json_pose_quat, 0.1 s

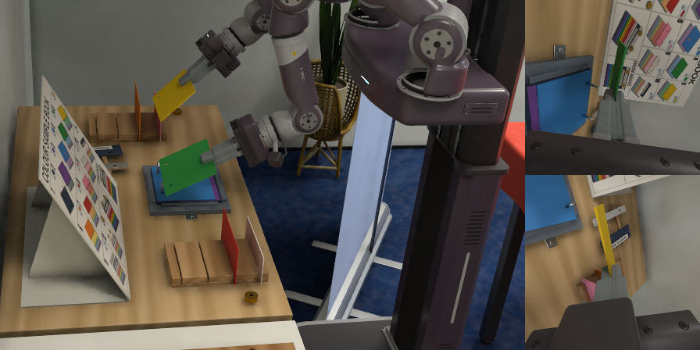R 497 -147 198, 73 7 -68, 68 -3 73, 1. L 477 85 124, 89 -1 -45, 45 1 89, 1. Base. Camera 758 1672 996, -21 -85 -49, -98 20 9
{"right": {"position": [0.497, -0.147, 0.198], "rotation": [0.255, 0.648, 0.648, 0.309], "gripper": 0.001}, "left": {"position": [0.477, 0.085, 0.124], "rotation": [0.374, 0.601, 0.602, 0.369], "gripper": 0.001}, "base": [0.000, 0.000, 0.000]}

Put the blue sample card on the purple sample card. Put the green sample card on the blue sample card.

{"right": {"rotation": [0.254, 0.648, 0.648, 0.310], "gripper": 0.000}, "left": {"position": [0.477, 0.042, 0.100], "rotation": [0.415, 0.573, 0.570, 0.416]}}
